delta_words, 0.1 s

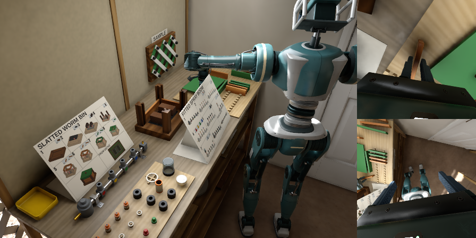R 730 503 1550, 0 100 0, 100 0 -7, 110. L 143 930 1506, 0 100 0, 7 0 100, 21. Base. Camera 1835, -1 59 80, 100 1 0

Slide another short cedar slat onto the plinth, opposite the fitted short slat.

R right 0 L down 11 tipaway 0 B500500500
